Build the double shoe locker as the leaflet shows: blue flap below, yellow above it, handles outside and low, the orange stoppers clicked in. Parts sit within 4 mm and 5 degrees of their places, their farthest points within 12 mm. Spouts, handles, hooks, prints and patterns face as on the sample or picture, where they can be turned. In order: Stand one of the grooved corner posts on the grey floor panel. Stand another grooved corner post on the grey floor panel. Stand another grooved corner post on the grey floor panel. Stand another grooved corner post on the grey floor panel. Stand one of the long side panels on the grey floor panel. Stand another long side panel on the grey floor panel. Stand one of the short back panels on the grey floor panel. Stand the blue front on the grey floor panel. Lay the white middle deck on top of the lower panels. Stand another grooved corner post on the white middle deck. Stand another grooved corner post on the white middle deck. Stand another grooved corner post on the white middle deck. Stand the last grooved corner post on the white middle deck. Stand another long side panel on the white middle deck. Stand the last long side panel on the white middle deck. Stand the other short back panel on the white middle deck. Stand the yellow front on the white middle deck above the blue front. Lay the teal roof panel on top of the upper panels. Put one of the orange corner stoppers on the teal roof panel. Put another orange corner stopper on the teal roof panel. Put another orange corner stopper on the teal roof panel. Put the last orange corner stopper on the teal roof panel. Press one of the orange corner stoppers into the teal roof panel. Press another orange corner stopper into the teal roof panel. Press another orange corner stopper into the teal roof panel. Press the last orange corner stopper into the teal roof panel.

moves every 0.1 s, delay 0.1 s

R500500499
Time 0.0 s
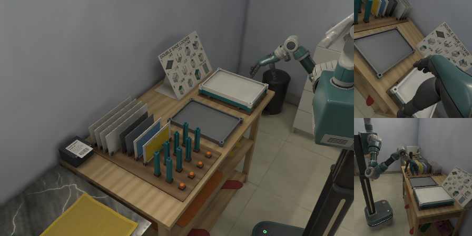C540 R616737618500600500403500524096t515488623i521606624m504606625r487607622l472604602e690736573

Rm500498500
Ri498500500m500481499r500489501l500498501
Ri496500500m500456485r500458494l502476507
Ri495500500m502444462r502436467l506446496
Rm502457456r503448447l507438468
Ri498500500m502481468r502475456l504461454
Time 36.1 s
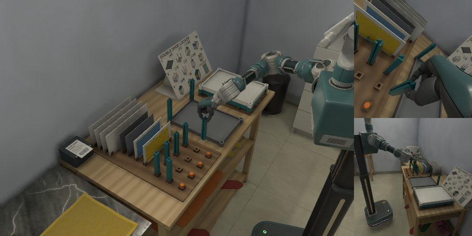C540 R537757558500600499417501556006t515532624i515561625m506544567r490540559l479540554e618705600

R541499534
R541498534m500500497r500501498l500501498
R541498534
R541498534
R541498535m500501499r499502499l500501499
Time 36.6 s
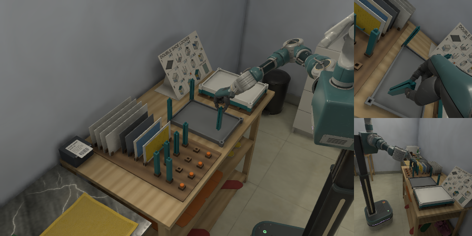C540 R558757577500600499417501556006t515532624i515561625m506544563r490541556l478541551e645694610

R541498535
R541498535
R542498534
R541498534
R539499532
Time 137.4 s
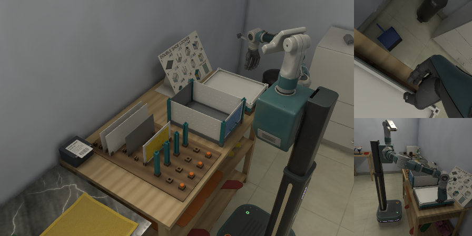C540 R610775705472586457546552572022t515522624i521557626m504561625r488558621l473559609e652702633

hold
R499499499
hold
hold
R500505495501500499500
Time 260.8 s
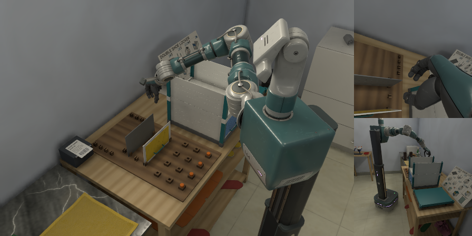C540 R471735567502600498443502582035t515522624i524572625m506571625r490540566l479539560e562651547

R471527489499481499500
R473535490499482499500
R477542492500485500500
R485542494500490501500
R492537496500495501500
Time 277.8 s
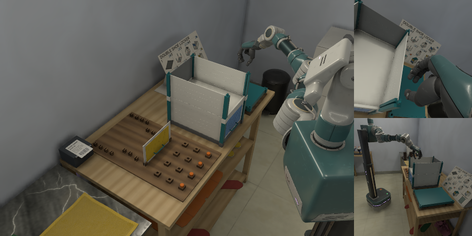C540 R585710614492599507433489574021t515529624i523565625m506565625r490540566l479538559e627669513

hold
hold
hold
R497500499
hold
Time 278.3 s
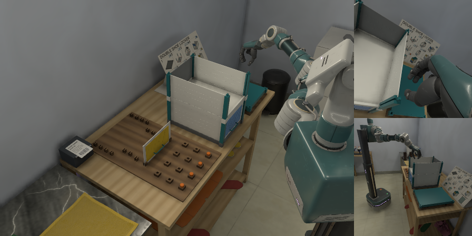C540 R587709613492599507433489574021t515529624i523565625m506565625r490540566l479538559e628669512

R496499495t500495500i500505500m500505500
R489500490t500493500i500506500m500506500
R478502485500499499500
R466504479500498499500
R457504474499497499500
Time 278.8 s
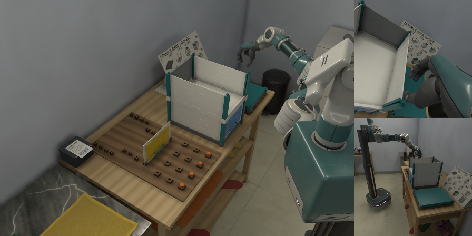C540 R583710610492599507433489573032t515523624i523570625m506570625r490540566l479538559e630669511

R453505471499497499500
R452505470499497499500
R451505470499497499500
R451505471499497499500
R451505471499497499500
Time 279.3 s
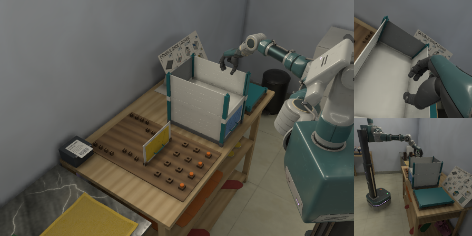C540 R560713596494600505429492570034t515522624i523571625m506571625r490540566l479538559e631668511

R452505471499497499500
R452505471500497499500
R452505471500497499500
R452505471499497499500
R452505471499497499500e472498511
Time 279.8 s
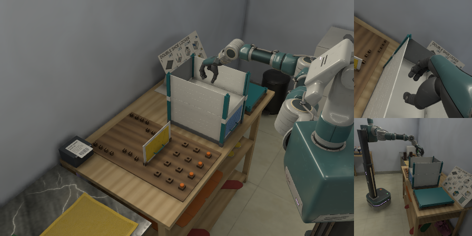C540 R535716582495600504425494566034t515522624i523571625m506571625r490540566l479538559e624664515

R452505470499497499500e469500511
R452504471499497499500
R453505471500497499500
R453506471500497499500
R453505470499497499500
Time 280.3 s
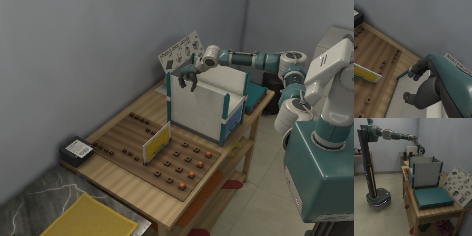C540 R511719568497600502422496562034t515522624i523571625m506571625r490540566l479538559e609662520

R453506471499497499500
R454509472500497499500
R456515473500497499500
R461524475
R468534479499498500500
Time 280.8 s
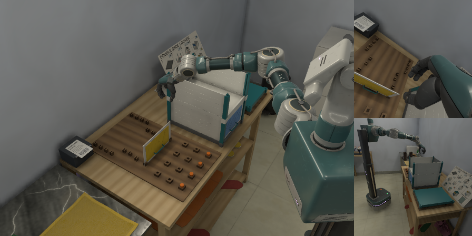C540 R487724553499600501418499558034t515522624i523571625m506571625r490540566l479538559e588660522

R478543485
R487548491500499500500
R495551496
R499549498
R502543499
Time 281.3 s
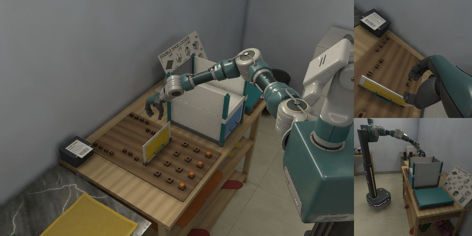C540 R475747547500600500417501556034t515522624i523571625m506571625r490540566l479538559e571661520

R502534499e478508493
R502523499
R501512498
R502505498501500500500
hold
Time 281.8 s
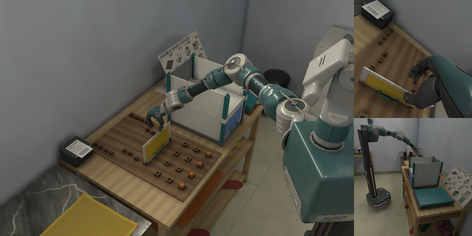C540 R475763547500600500417500556034t515522624i523571625m506571625r490540566l479538559e562665517

R502499498
hold
R502499498
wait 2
R503498498
R504498498
hold
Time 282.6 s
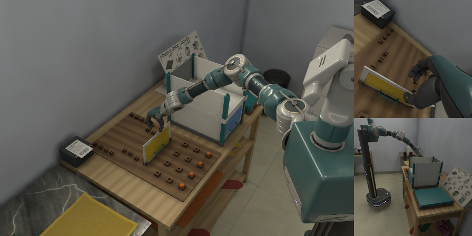C540 R476764547500600500417500556034t515522624i523571625m506571625r490540566l479538559e562665517

R502499498
hold
Rt500501500i500501500
R502503498t500506500i500496500m500496500
R503509497
R503515496m500496500
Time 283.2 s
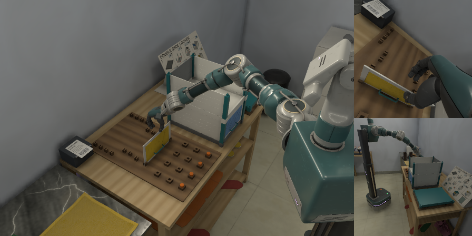C540 R476765547500600500417500556030t515525624i523570625m506569625r490540566l479538559e562665517

R503518497t500504500i500496500m500496500
R503517498t500504500m500496500
R503513498t500504500i500496500m500496500
R502506498t500504500i500496500m500496500
Rt500504500i500496500m500496500
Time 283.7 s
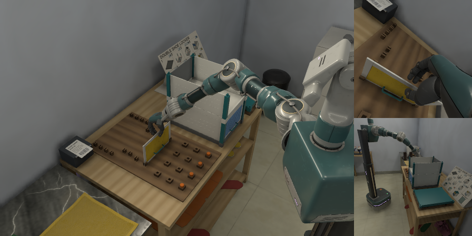C540 R477773546500600500417500556017t515532624i523564625m506563625r490540566l479538559e558669516

Rt500504500i500496500m500496500
R502499498t500504500i500496500m500496500
Rt499504500i500496500m500495500
Rt499504500i500496500m500495500
Rt500504500i500496500m500495500
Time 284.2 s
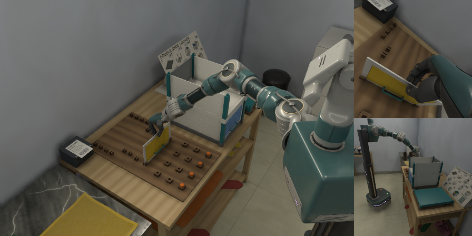C540 R477773546500600500417500556005t515537624i523558625m506557625r490540566l479538559e558670515

Rt500505500i500496500m500495500
Rt500500499i500495500m499500500
Rt500500499i500495500m500501499
Rt502519493i499493497m499491496r500500499l500501499
Rt504535483i497487493m499484491r500500497l501501498
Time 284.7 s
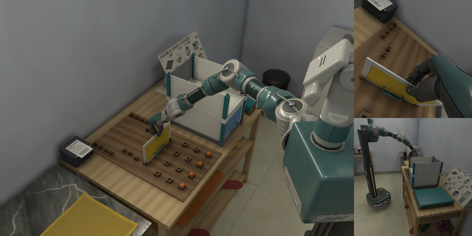C540 R477773546500600500417500556002t515537625i524553626m506555625r490540566l479538559e558669515

Rt505539479i496485491m498482490l501499495
Rt505537480i495484491
hold
hold
Ri491484492m497483490
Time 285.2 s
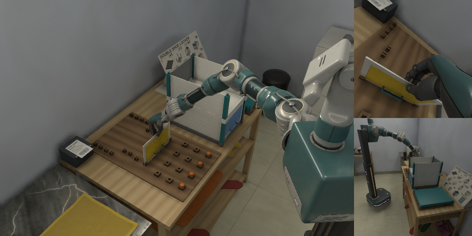C540 R477773546500600500417500556000t516540624i529552624m508553625r490540563l479538554e558670515

hold
hold
hold
hold
hold
hold
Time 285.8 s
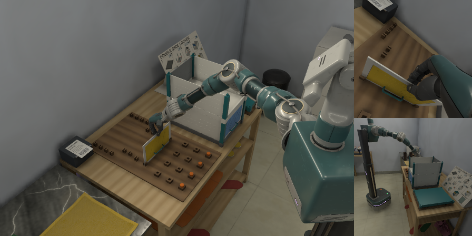C540 R476773546500600500417500556000t515541624i521553625m507553625r490540563l479538554e558670515

R502491497
R502482497
R502472497
R503466497
R502456497
R502449497
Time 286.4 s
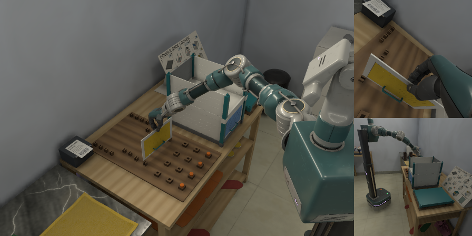C540 R477764546500600500417500556000t515541624i521554625m506553625r490540563l479538554e564665518

R502444497
R502443497499499500500
R501443498
R501443498
R501443498
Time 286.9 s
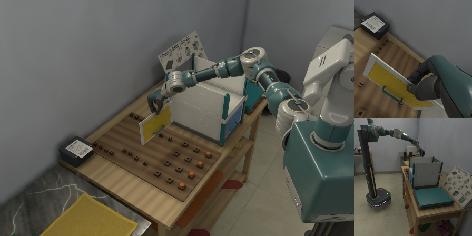C540 R477736546499600500417500555000t515541624i521554625m506553625r490540563l479538554e577660521

R502443499
R503443499
R506444501
R514447503
R524451507
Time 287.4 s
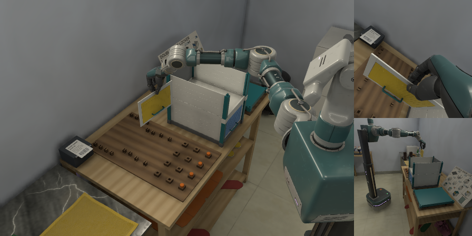C540 R478707547500600500417500555000t515541624i521554625m506553625r490540563l479538554e582658522

R536461512500500501500
R544471515
R550482517501500501500e534518497
R552490518e534522496
R553495518500500501500e535520494
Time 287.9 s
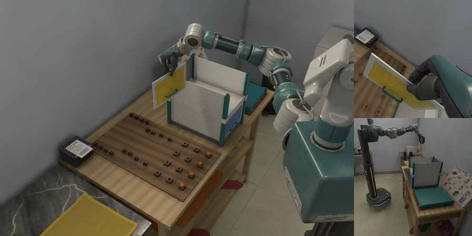C540 R496689554498600501417498555000t515541624i521554625m506553625r490540563l479538554e597661522

R553496518e535514492
R554496518501500501500e535515490
R553495518e532514489
R553495519e528512489
R553495519500500501500e525510489
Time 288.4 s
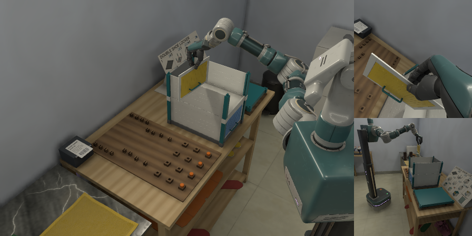C540 R523686564496600502417496555000t515541624i521554625m506553625r490540563l479538554e615670517

R552495519e523509489
R553496518501500501500e521508489
R552495518e518506490
R552495518e515505491
R551495519501501501500
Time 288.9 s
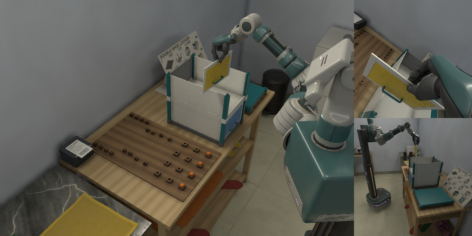C540 R550684575494600503417494555000t515541624i521554625m506553625r490540563l479538554e628675511

R549497518
R542500515
R532505511
R518510505
R506512501
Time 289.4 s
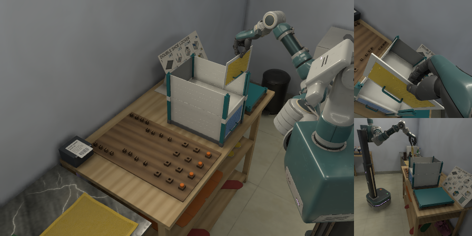C540 R573684584493600504418492556000t515542624i521554625m506553625r490540563l479538554e634676507

R499508499
hold
hold
hold
hold
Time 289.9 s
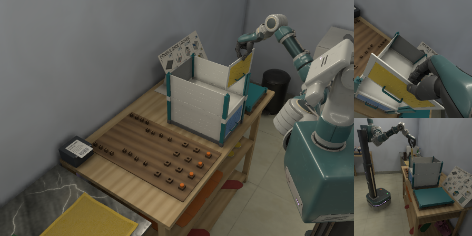C540 R575688585494600504418492556000t515542624i521554625m506553625r490540563l479538554e635678506

R499499498
R498499498
R497499498
hold
hold
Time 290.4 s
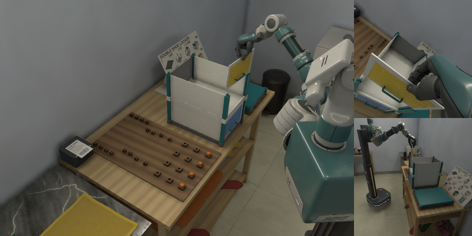C540 R575687585494600504418492556000t515542624i521554625m506553625r490540563l479538554e635678506

hold
R499500499500498500500
R499500499500496499500
R499500500500495498500
R499500500500495498500
R499502499500495498500
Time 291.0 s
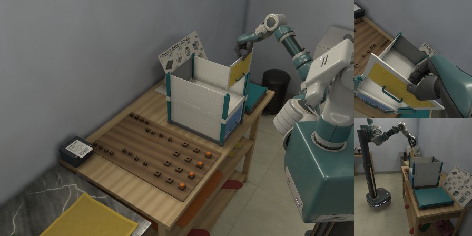C540 R575688585495600504415494552000t515542624i521554625m506553625r490540563l479538554e634677507

R499504499500495499500
R499506499500497499500
R499507499
R499505498
hold
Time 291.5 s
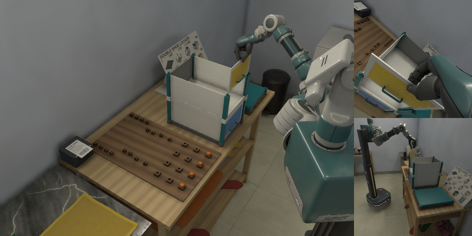C540 R575691585497600503412495547000t515542624i521554625m506553625r490540563l479538554e633677507

hold
hold
R499501499
R500503499499500500500
R500505498
R499504498
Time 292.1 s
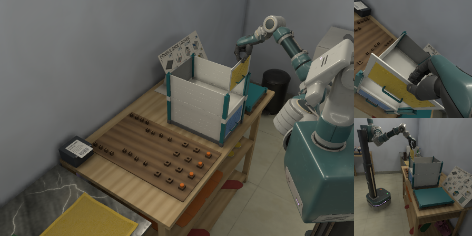C540 R575692585497600503412496547000t515542624i521554625m506553625r490540563l479538554e634678507

hold
hold
hold
R499507498
R499516498
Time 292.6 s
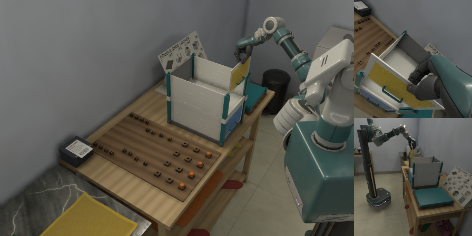C540 R575693585496600502412496547000t515542624i521554625m506553625r490540563l479538554e634678507

R499525499
R499530499
R499535499
R498536498
R498536498e495518496
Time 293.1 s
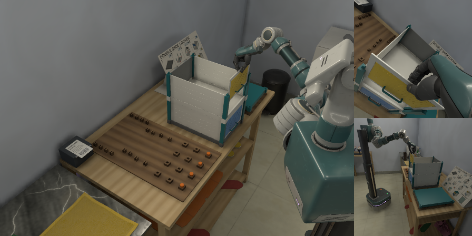C540 R575706586497600502412496547000t515542624i521554625m506553625r490540563l479538554e635684504

R499535498
R498531498
R499525498
R499517498
R499511499
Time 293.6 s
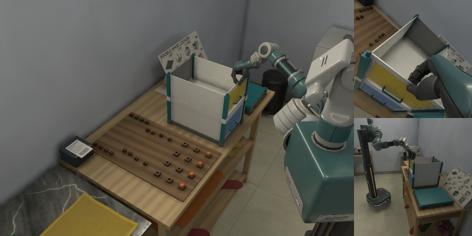C540 R575723586497600502412496547000t515542624i521554625m506553625r490540563l479538554e634691502

R499506499
hold
hold
Rt503528487i499486494m499487493
Rt501510497i500495498m500495498
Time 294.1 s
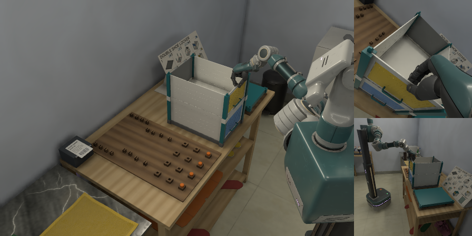C540 R575726586496600503412495547000t515541624i521554625m507553625r490540563l479538554e634692501

R499502498t500499500i500501500m499500500
Ri499502500m498502500
Rt500499499i499502500m499502500
Rt500499499i499502500m500503500
Rt500494499i500506500m500506500l500500501
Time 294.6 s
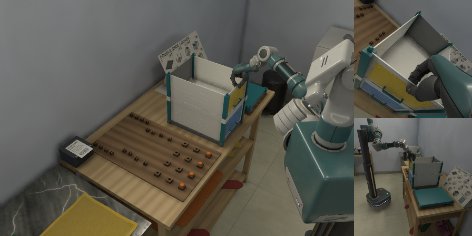C540 R575726586497600503412496547002t515539624i521556625m507555625r490540563l479538554e634693501

Rt500488500i501510500m500510500r500500502
Rt500490500i502508500l500501504
Rt500495500i502504500
R499497499t500499500i502500500r500500501
R499488499r500500501
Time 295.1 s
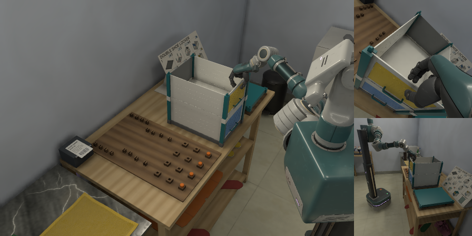C540 R575726586497600503412496547022t515528624i522565625m507565625r490540565l479538558e634693501

R499478498l500500501
R499468498
R499464498
R499469498l500501501
R499479498
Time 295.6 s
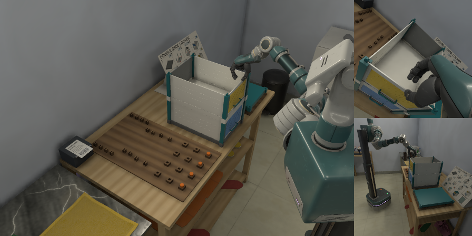C540 R575713586497600503412496547022t515528624i523565625m507565625r490540566l479538559e635688503

R499489499
hold
hold
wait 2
B500498499
B500495498
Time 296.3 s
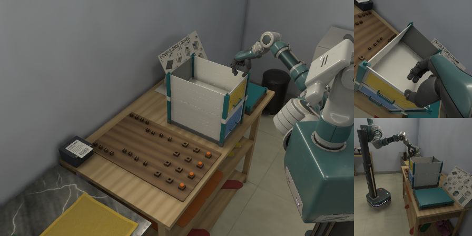C540 R575709586497600503412496547022t515528624i523565625m507565625r490540566l479539560e635685504

B499492496
B499490495
B499488494
B499485494
B498483493
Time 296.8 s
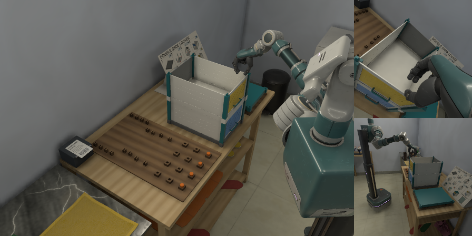C540 R579709591497600503413496549022t515528624i523564625m507565625r490540566l479539560e636685507

B498480491
B497478490
B497476489
B497474488
B497472486
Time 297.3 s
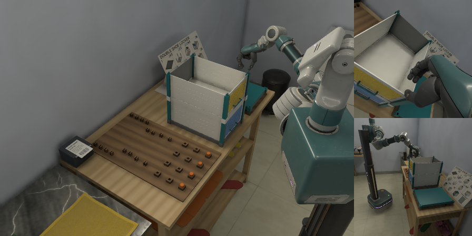C540 R586709603497600503414496552022t515528624i523565625m507565625r490540566l479539560e640685517

B497470486
B497468485
B497465485
B496463483
B496462483
